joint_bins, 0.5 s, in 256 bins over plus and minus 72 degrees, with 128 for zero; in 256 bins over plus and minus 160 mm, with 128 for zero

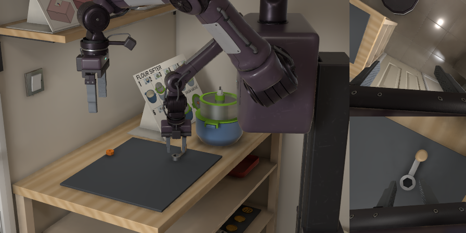R joints 61 81 -102 95 -52 -21 6, 343 -509 50, 2 -23 -97, -99 -10 1, 45. L joints 145 23 -130 96 -72 47 153, 492 144 465, 0 0 -100, 0 100 0, 110. Torso joints 908. Base. Camera 198 1490 927, 7 -93 -35, -100 -7 0

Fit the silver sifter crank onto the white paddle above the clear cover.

124 123 126 121 134 130 127 0 128 128 128 128 128 128 128 255 128 128 128 128
